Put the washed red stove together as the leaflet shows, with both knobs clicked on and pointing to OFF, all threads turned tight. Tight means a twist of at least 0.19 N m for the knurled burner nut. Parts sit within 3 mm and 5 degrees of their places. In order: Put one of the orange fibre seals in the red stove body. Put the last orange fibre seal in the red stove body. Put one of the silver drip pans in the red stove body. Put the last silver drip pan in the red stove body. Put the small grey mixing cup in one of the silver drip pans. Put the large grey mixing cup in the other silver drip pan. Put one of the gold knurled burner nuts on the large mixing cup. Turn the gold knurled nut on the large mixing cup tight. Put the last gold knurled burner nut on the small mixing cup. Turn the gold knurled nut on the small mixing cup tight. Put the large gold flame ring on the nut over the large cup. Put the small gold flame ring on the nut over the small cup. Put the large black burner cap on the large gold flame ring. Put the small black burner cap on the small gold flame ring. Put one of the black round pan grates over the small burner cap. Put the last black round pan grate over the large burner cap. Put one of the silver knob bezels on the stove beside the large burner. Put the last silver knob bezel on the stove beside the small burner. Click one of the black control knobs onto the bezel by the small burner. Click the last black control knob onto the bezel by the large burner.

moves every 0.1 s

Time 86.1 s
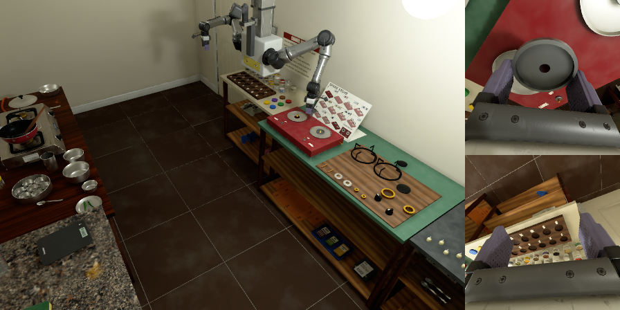C539 R435761955500600500470500595094e497715999 L634805758500600499460499408076e652687794

B498454487
B499460488
B499465490
B499470492
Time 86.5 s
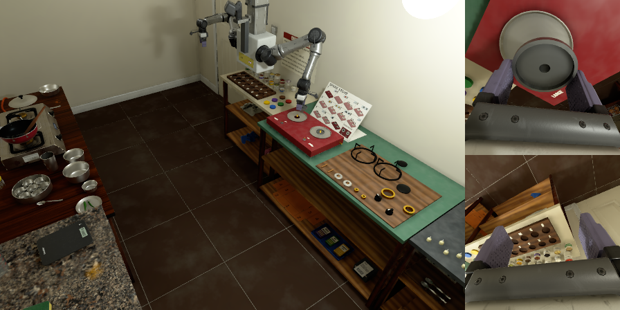C539 R428761973500600500473500596094e493715999 L621805770500600499457499410076e640687805

B500476494
B500482495
B500488497
hold
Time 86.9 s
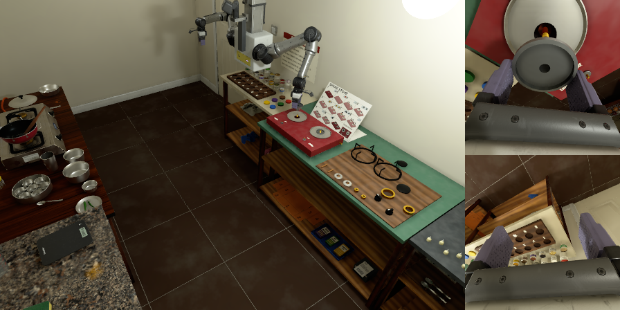C539 R425761982500600500475500597094e490715999 L615805776500600499456499410076e634687811

hold
hold
hold
hold
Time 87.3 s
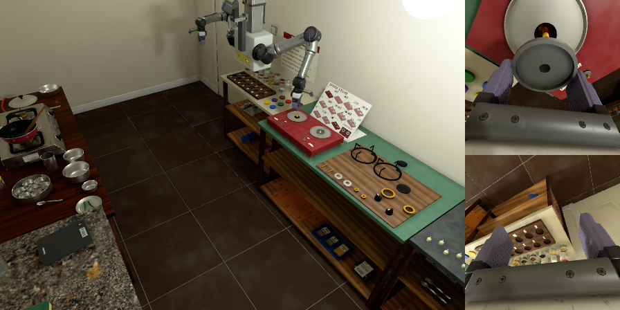C539 R425761982500600500475500597094e490715999 L615805776500600499456499410076e634687811

L501509498
L503519496
L503524496
L502523498
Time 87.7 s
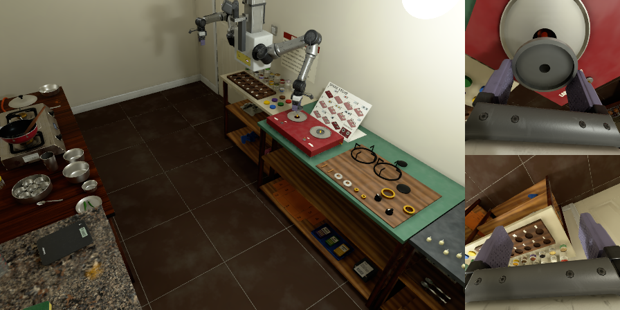C539 R425761982500600500475500597094e490715999 L616812775500600499455499410076e635692806

L501521500
L500520500
L500524500
L500527500e506526490
